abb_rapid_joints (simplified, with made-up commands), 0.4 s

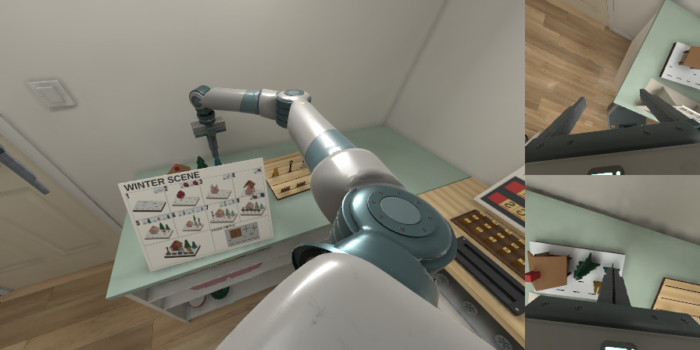R joints 86 44 -89 70 88 -88 46, 723 -396 119, 0 0 -100, -35 -94 0, 2. L joints 104 27 -90 79 101 -99 58, 684 160 308, 0 0 -100, 9 -100 -1, 128. Torso joints 700. Base. Head -47 44. Camera 113 -61 629, 49 -53 -70, -73 -68 0
T_ROB_R: MoveAbsJ [86.2,43.9,-88.5,69.9,87.8,-87.8,46.4], v10, fine, tool0;
T_ROB_R: g_MoveTo 2.2;
T_ROB_L: MoveAbsJ [104.4,27.2,-90.1,79.5,101.3,-98.8,58.2], v10, fine, tool0;
T_ROB_L: g_MoveTo 128.0;
Set_torso [700.3];
Set_base [0.0,0.0,0.0];
Set_head [-47.1,44.1];

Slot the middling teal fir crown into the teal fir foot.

T_ROB_R: MoveAbsJ [83.6,43.6,-88.6,69.1,86.7,-85.4,46.1], v80, fine, tool0;
T_ROB_R: g_MoveTo 0.3;
Set_base [0.0,-0.1,0.0];
Set_head [-47.0,44.0];
